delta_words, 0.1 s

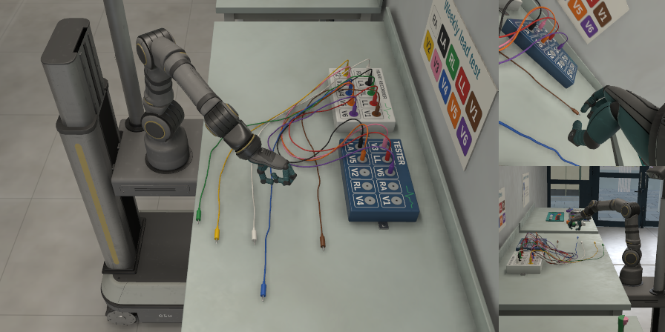R 62 959 856, 13 98 -17, 95 -17 -27, 10, tips 14 24 91, 14 56 92, 5 36 62. Base. Camera 1917, -1 72 69, 100 1 0

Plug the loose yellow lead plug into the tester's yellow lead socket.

R left 69 down 2 near 18 tipnear 15 ccw 5 tipleft 7 open 1t500500500i499500500m500500500 B500500500
